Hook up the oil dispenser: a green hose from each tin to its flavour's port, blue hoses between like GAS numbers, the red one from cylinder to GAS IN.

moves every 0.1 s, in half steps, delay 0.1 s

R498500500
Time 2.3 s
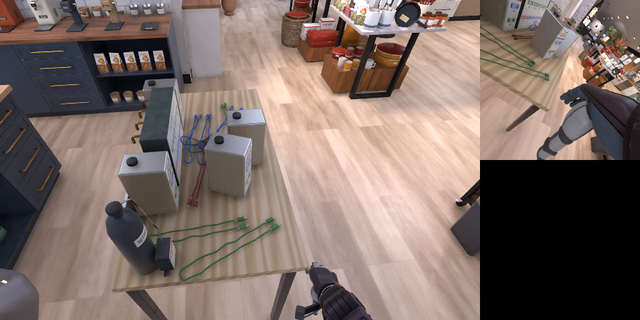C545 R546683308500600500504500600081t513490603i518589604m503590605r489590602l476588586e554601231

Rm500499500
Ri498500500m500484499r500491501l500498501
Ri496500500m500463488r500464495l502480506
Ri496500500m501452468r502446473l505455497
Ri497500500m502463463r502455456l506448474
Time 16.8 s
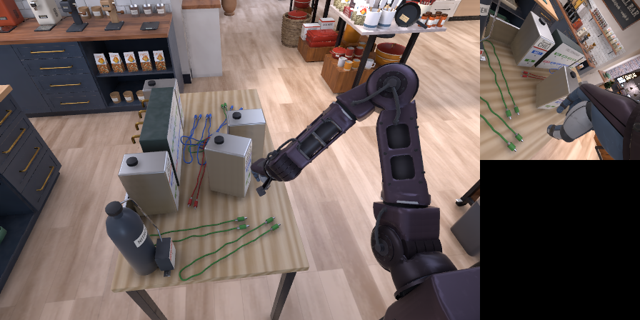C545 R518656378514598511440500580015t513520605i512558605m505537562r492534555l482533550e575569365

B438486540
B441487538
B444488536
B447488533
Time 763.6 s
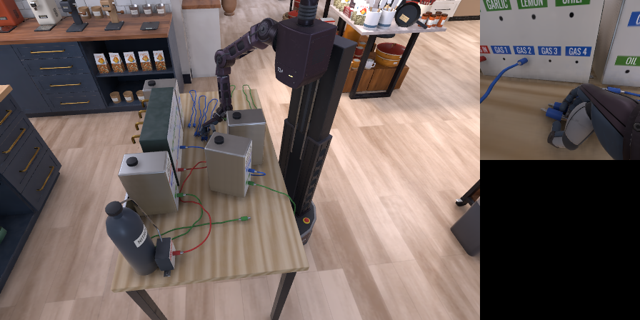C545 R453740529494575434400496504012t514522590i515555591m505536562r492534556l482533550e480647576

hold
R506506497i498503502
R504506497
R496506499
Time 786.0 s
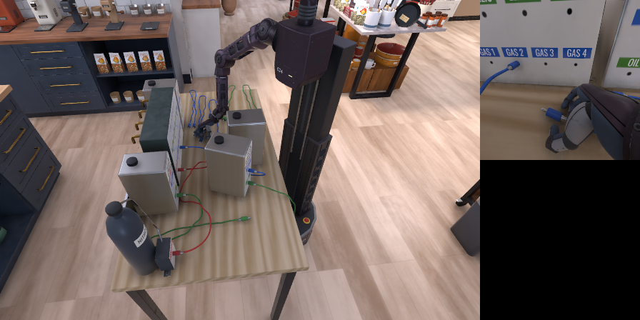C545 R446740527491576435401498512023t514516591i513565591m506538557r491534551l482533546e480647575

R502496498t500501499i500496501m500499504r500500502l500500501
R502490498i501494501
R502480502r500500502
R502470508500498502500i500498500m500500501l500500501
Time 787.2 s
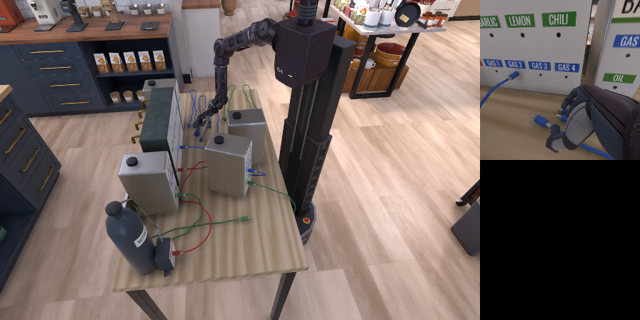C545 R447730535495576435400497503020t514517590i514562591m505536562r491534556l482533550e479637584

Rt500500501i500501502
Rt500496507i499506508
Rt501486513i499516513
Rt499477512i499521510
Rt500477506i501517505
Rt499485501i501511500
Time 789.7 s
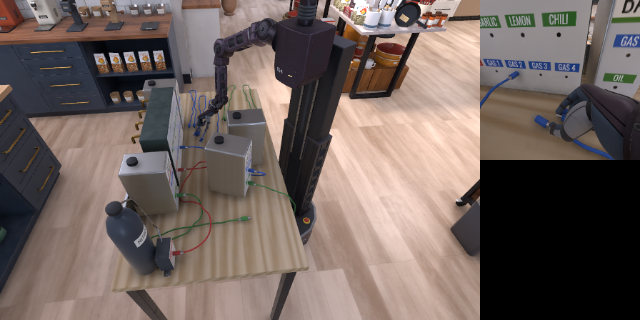C545 R447730535495576435400497503006t513526603i514552604m505536561r491533555l482533549e479637584

hold
Ri499509502
Rt500497500
hold
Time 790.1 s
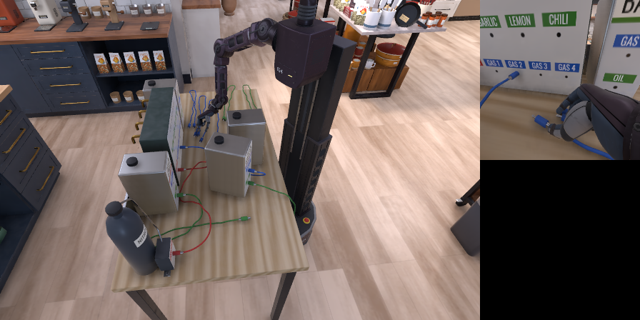C545 R447730535495576435400497503013t512521605i512557606m505536562r491533556l482533550e479637584

hold
R498506488e493506487
R495514476
R493524463500502500500
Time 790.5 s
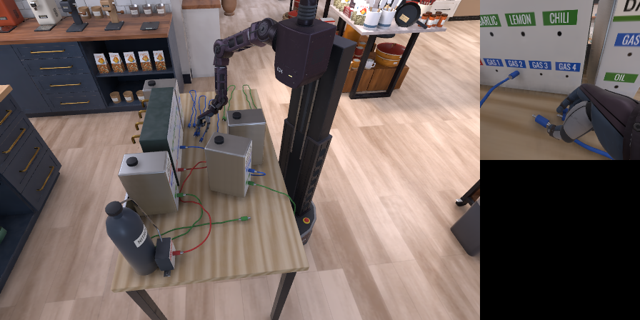C545 R446731534495576435400497503015t513520604i513559606m505536562r491533556l482533550e479638583

R492532457500504498500
R495534464
R498532480
R500524492
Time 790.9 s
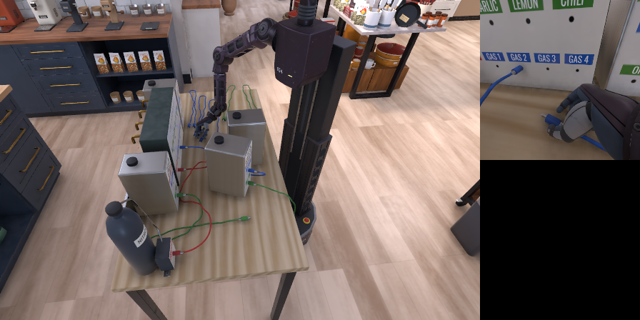C545 R445738527495575434400498505015t513520604i513559606m505536562r491533556l482533550e478644577

R502516498
hold
R500514498500500498500t500504500i500494499
hold
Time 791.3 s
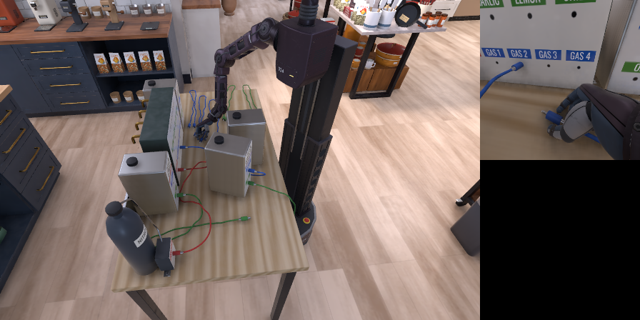C545 R445739527493576435400496505015t513520604i513559606m505536562r491533555l482533550e479646575

Rt500504500i500494500
Rt500504500i500496500
Ri500496500
Rt500503500i501495500
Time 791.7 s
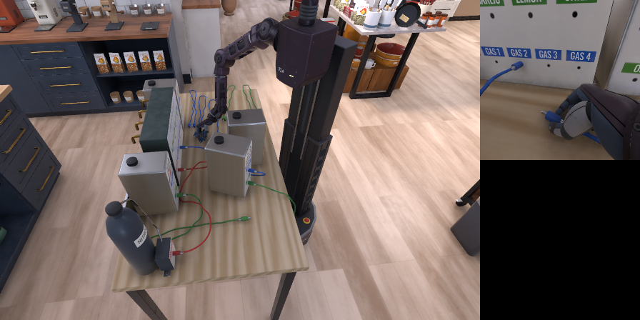C545 R445739527493577436400495505007t513525604i513552605m505536562r491532555l482533550e479647575

Rt500504499i501495499
Rt501515495i503484494m500500498r501501499l501500498
Rt503526489i505475487m500500497r501501498
Rt503529487i505473485r501500497
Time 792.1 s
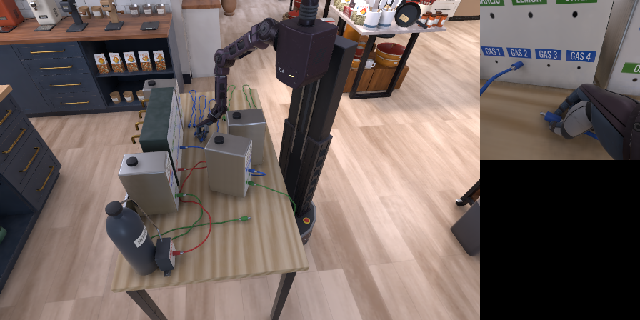C545 R445739527493577436400495505004t513526604i514549605m505536562r491532554l482533549e479647575

R502510498t503529487i505472485m500500497r501500497l501501498
R502504498m500500497
R499494496r501501499l501500498
R499474496m500500497r500501499l500500498
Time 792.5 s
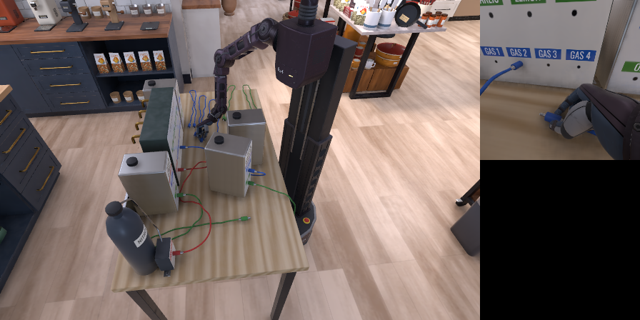C545 R445739527494576436400496505003t513527604i514549605m505537558r492532550l482534547e479647575

R501454496
R504446497t504522491i503479490m500500497r500501499l500500498
R504452497t506524490i504478489r500501499l500501498
R502472498t507526488i504475487m500500498
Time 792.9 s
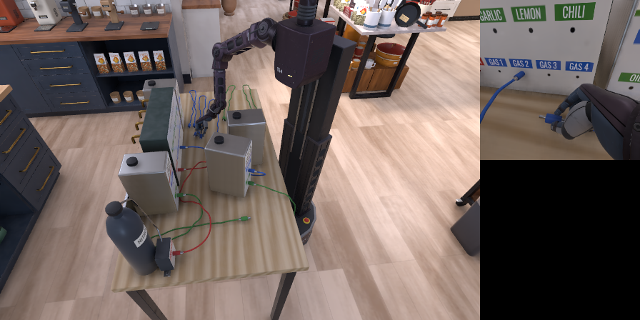C545 R445731527494576435400497505003t510527604i515548605m505537555r492533549l482533545e478640579

Rt508529486i505473484m500501498r500501499
R500498498t507522491i504480490l500501499
Rt506513496i502488495
Rr499501499
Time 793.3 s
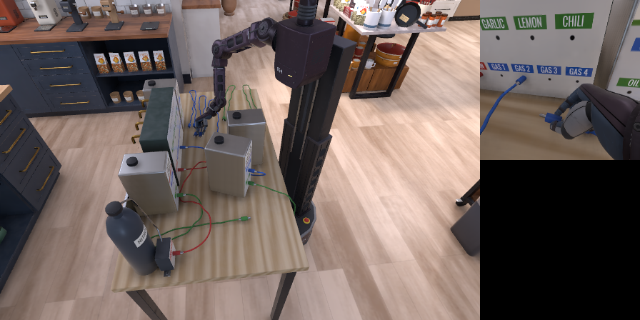C545 R445729527495576435400497505004t512527604i513549605m505538553r492534548l482535543e477638581

Rt503513495
Rt501513496
hold
hold
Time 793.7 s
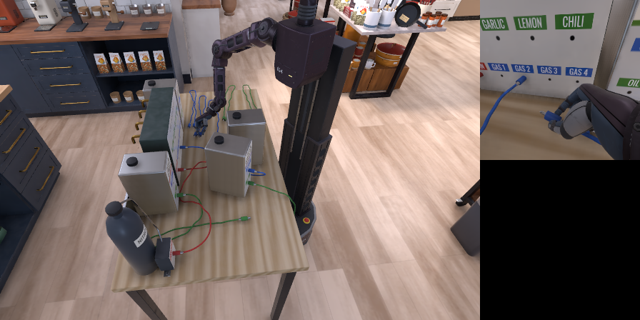C545 R445729527495576435400497505004t514527604i514549605m505538553r491535547l481535543e477638581

hold
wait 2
R502498498
R503492493499502494500
R502484487495502487500
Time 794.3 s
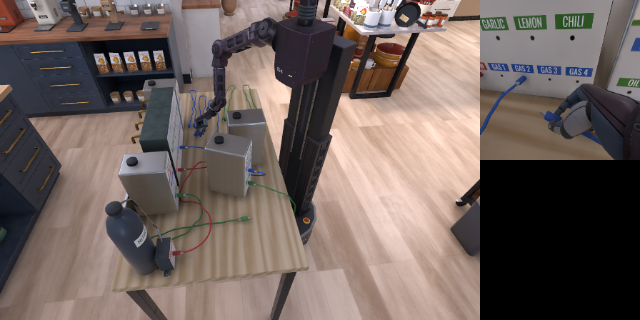C545 R445729526495576435400497505005t514526604i514549605m505538553r491535547l481535543e477638581

R502470479492504477500
R503458471488504468500t500514495r500501500
R505446460484504458500
R505438452480506451500t501517494i503484494
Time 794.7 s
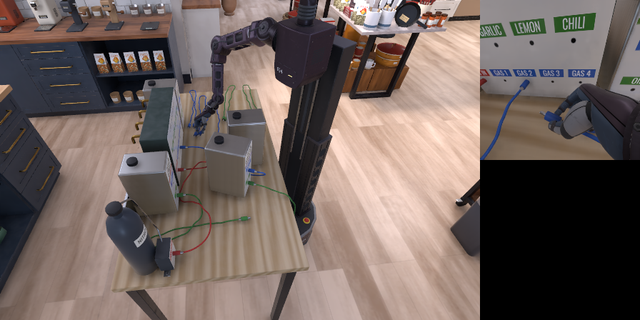C545 R445723523504572431401512507005t514526604i514549605m505538553r491535547l481535543e476633583

R504436446478508451500t502520493i503481492
R503438442479512455500t503522491i503478490
R498450437487522464500t504524489i502476487e466464470
R491462432495532473500t506527488i503473485e456466451
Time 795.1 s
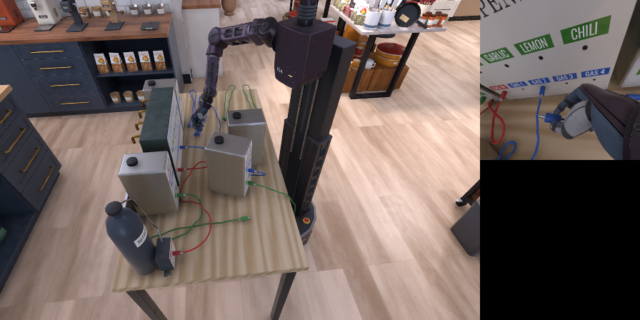C545 R446711513521557421411545509003t511528604i516549605m505538553r491536547l481535543e473625584

R482478426504544481500t508528487i505472484
R479492425514552487500
R479502425520560490500i505473485
R481512424522562490500
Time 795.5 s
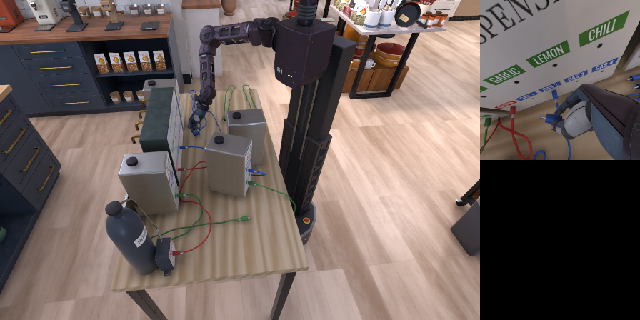C545 R443706498506555417425558533003t510528604i513549605m505538553r491536547l481535543e464620571

R486526429518562486500
R494538436512562488500
R502552449506560487500
R508558456500556488500
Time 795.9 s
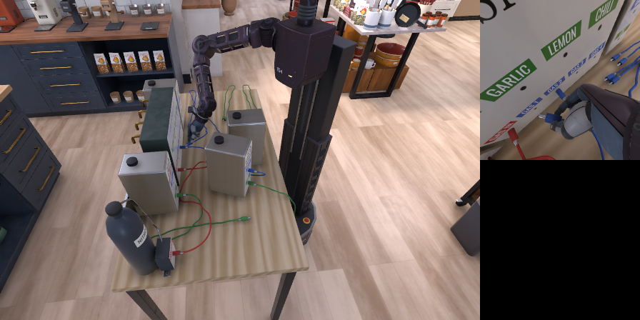C545 R438711485478565428452557567003t511528604i514549605m505538553r491536547l481535543e458624548

R508556466496546491500
R503548475497536493500
R495534485497524494500
R490518490498514498500
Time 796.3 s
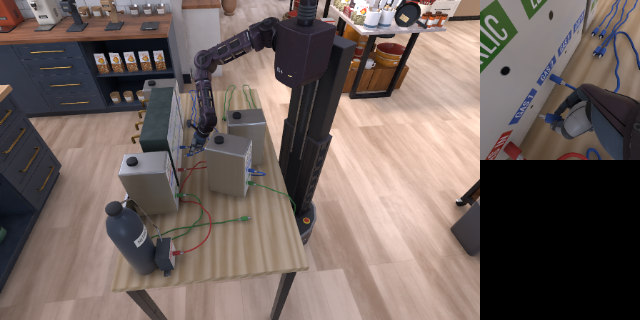C545 R438722478460567437481561577003t511528604i514549605m505538553r491536547l481535543e461634534

R489506494t508525489i504476488
R491502498500502500500t507517494i502483493
Rt507513496i501488495
R500498500t502514496i503486495
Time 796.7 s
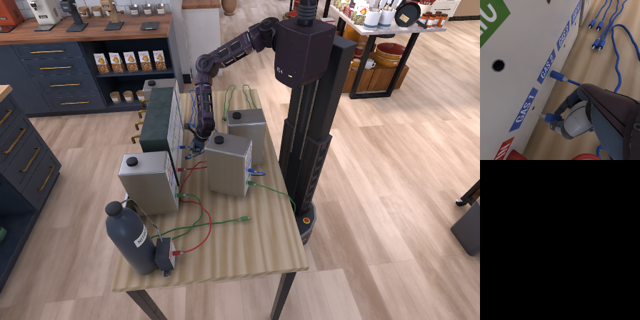C545 R436725477457567439487562577004t512527604i513549605m505538553r491536547l481535543e463636531

hold
hold
hold
hold
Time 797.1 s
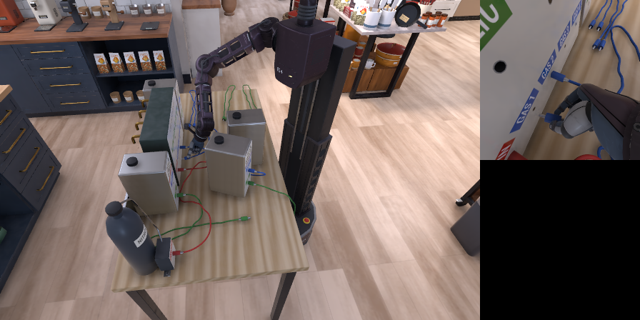C545 R436725477457567439487562578004t512527604i515550606m505538553r491536547l481535543e463636531

hold
R502498502
hold
hold
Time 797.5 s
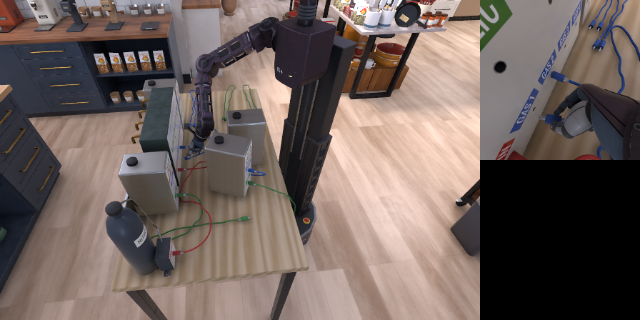C545 R436725477457567439487562578003t511528604i515549605m505538553r491536547l481535543e463636531

hold
hold
hold
hold
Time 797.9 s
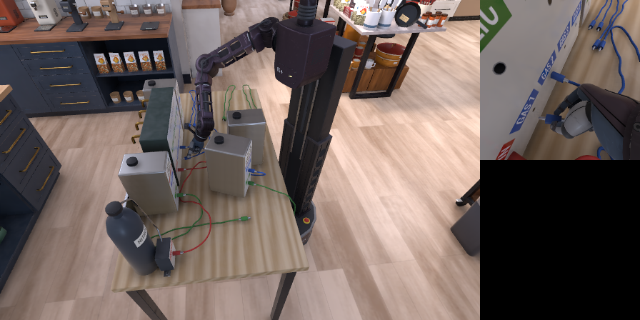C545 R436725477457567439487562578003t511528604i515549605m505538553r491536547l481535543e463636532

hold
hold
hold
hold
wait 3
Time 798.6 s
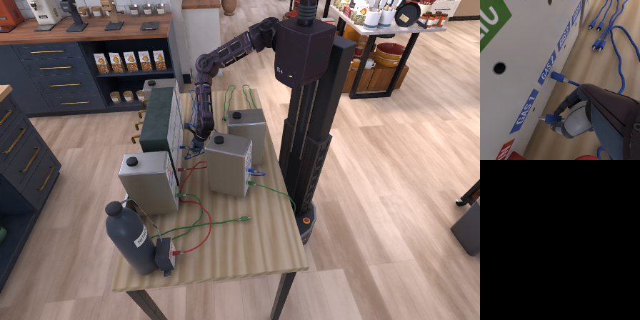C545 R436725477457567439487562578003t510528604i515549605m505538553r491536547l481535543e463636532

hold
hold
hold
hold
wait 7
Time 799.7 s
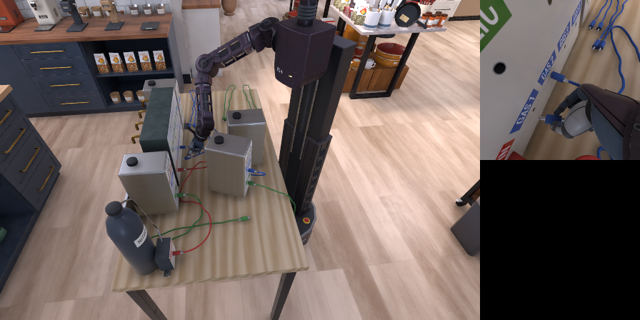C545 R436725477457567439487562578003t510528604i515549605m505538553r491536547l481535543e463636532

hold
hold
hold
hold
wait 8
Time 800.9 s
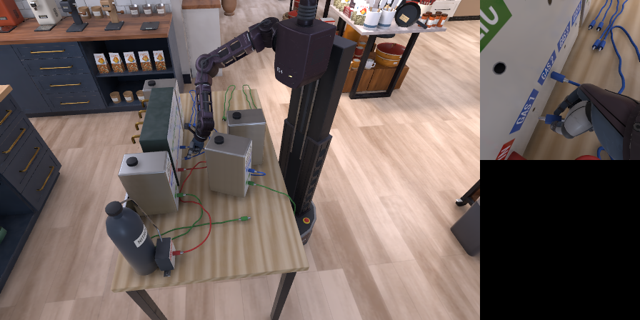C545 R436725477457567439487562578003t510528604i515549605m505538553r491536547l481535543e463636532

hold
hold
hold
Rt505514495
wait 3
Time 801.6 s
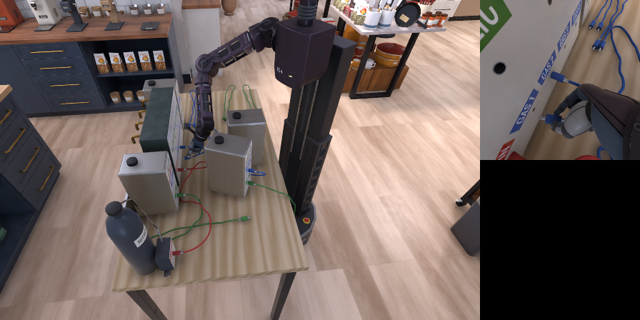C545 R436725477457567439487562578003t511528604i515549605m505538553r491536547l481535543e463636532

hold
hold
hold
hold
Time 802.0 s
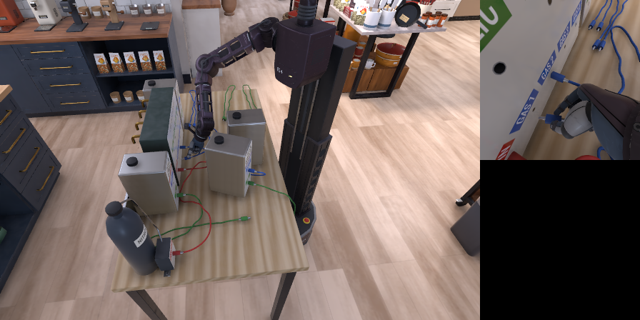C545 R436725477457567439487562578003t511528604i515549606m505538553r491536547l481535543e463636532

hold
hold
hold
hold
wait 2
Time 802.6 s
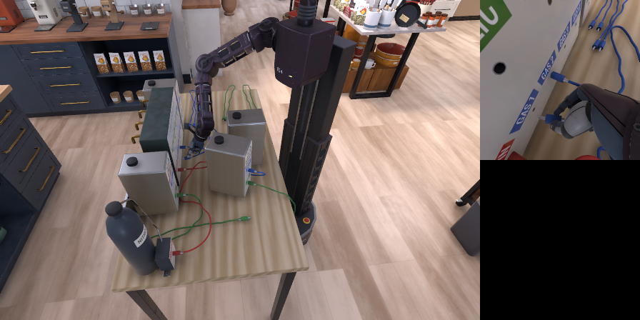C545 R436725477457567439487562578003t512528604i515549606m505538553r491536547l481535543e463636532

hold
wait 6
Rt503513496i501485494
hold
hold
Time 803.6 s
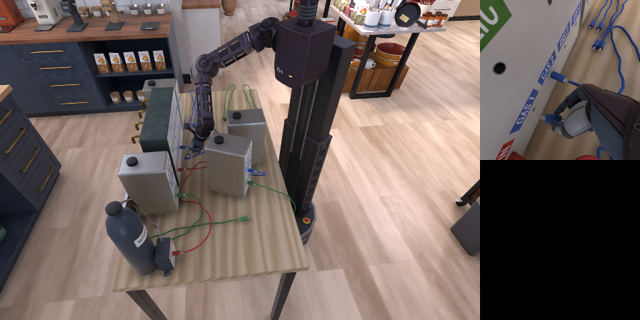C545 R436725477457567439487562578003t512528604i515549606m505538553r491536547l481535543e463636532

hold
hold
R502498498500508498500
R499498496501518496500
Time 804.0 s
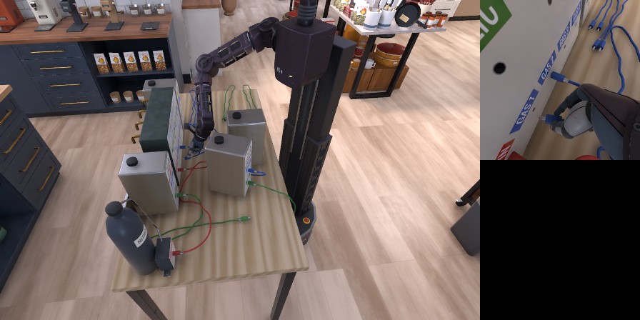C545 R436725477457567439487562578003t511528604i514549605m505538553r491536547l481535543e463636532

R497496496501528496500
R495496495501532494500
R495496495501530494500t502510496i501492496
R497498496501524496500t502513495i501489495
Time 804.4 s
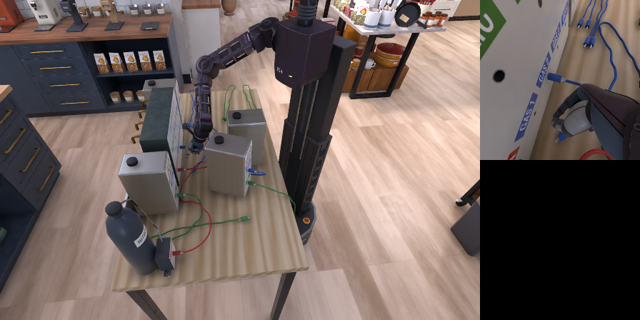C545 R434724476450569447502562579000t513534603i515541603m505538553r491536547l481535543e463637528

R500498498t500499502i499503503m500499510r500498509l501498507
R502500500500506500500t500499502
R502498500t500500502i495501501r500499507
R502498500500500500500t501504500
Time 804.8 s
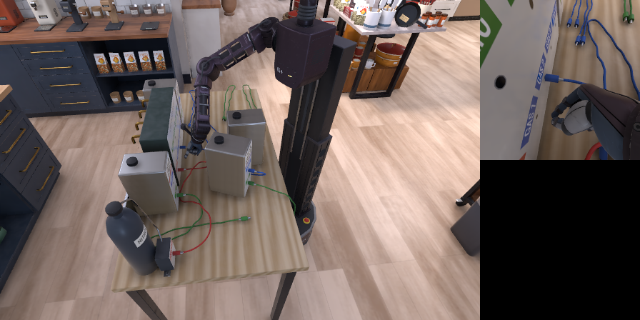C545 R433724476446570454512561578000t512533604i516544606m505536560r491534553l482533548e464637526

Rt501508497i501490496
Rt503519492i504480491m500500498r500500498l500500498
Rt501509496i502489496m500500497l501500498
Rt501504498i501494498
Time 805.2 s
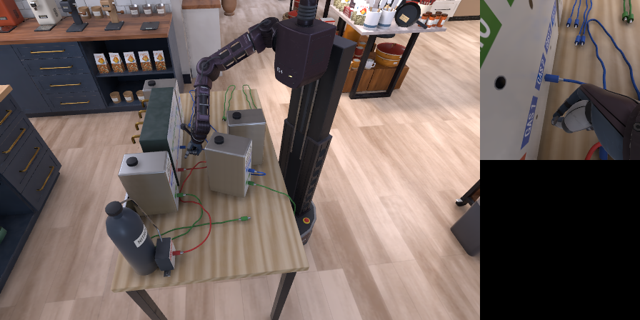C545 R433724476446570454512561578000t512535604i514542605m505537562r491534555l482533550e464637526

R504496501500494502500t501499499i500501500m500500499
R505492503503488504500t501490500i499511501m500500502r500500501l500500501
R505488505503480506500t501486500i499517500m500500503r500500502
R507484505504474509500t501487501
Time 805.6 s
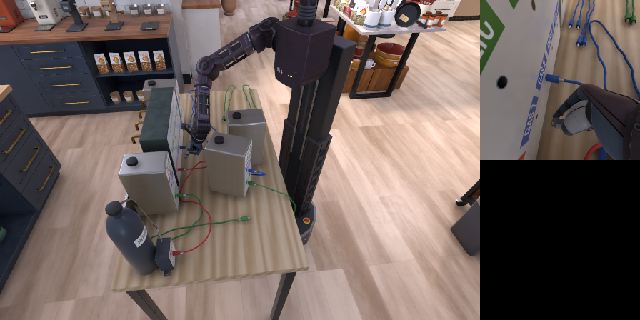C545 R434723477447570452508561579000t512532604i514544605m505537560r492534554l483533548e464637527

R507480507503464514500l500500501
R508474511503456516500i499504500
R510470512503448518500t500499500
R511468514504442522500i499500500
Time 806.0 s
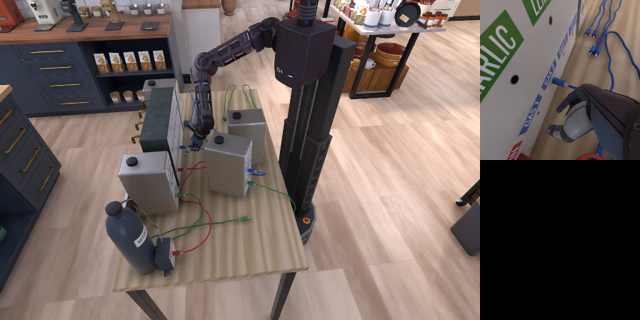C545 R435720478454567442484559580016t512520605i513559605m505537563r492534555l482533549e461634532

R514470518505438524500t500501500
R514472522506436523500
R518478529509436525500
R519484535511438526500
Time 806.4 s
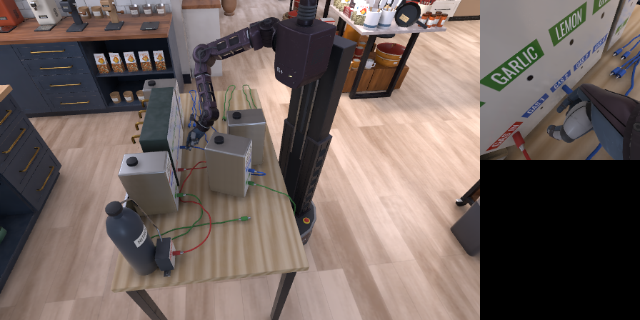C545 R437714481472563428444550566015t513520604i512559605m505537563r492534555l482533550e459628542

R522492543514440528500
R525498546514442530500
R528504550516444532500
R528508552516446532500
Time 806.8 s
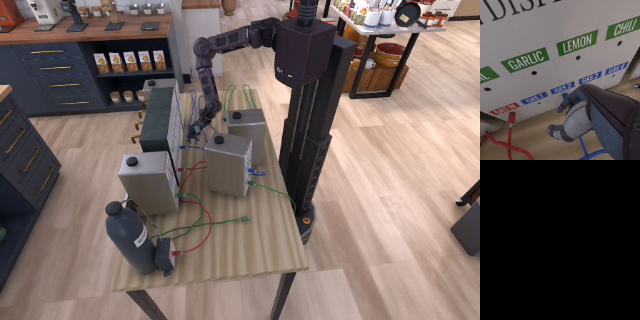C545 R442712489491567426413531538015t513520605i512559605m505537563r492534555l482533550e459625553

R526510550514452530500
R523510545512460528500
R521508535508468523500
R517506527506474519500e515508536
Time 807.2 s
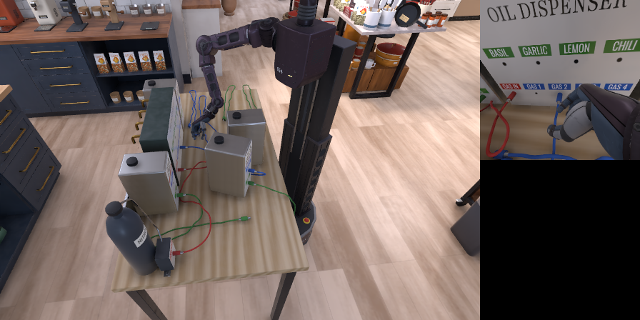C545 R447714500501574432401508508015t513520605i512559605m505537563r492534555l482533550e461625561

R512506520503480514500e514508532
R507504513502486510500
R505500505
hold
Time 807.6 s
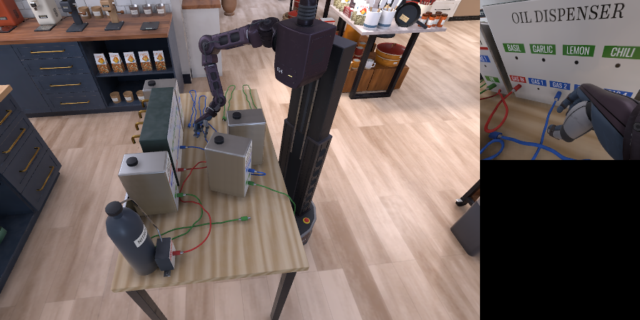C545 R450715504503576435400498493015t513520605i512559605m505537563r492534555l482533550e464627567

hold
hold
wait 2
R500500498
hold
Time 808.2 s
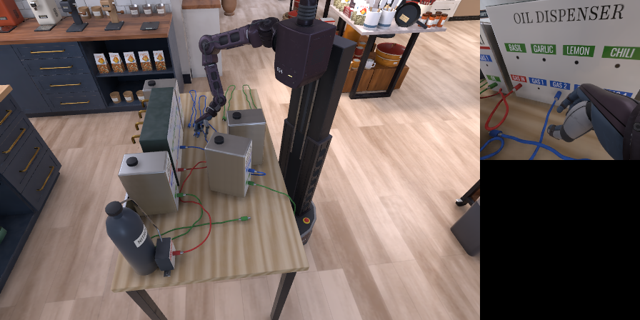C545 R450715505503576435400497493015t513520605i512559605m505537563r492534555l482533550e464627567

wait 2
Rt500499500i500502500
Rt500492501i500510501
Rt500481501i500520501
Rt500473499i500526499
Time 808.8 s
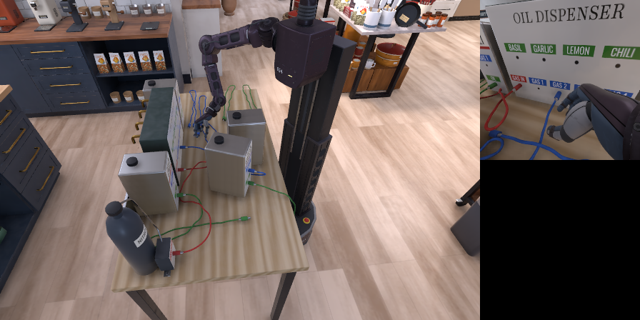C545 R450715505503576435400497493021t513517605i512564606m505537563r492534555l482533550e464627567

Rt500476498i500521498
hold
hold
hold
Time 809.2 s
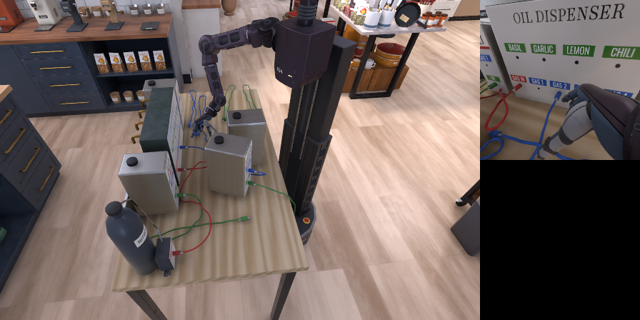C545 R450715505503576435400497493059t512490603i512587604m505537563r492534555l482533550e464627567

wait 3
R505500505t500508500i500493499
R509502513502500500500t500513497i500488494e509506517
R515506526504500501500t500515490i500488492e514504528
R521508537506500501500t500513487i500488487e514502528
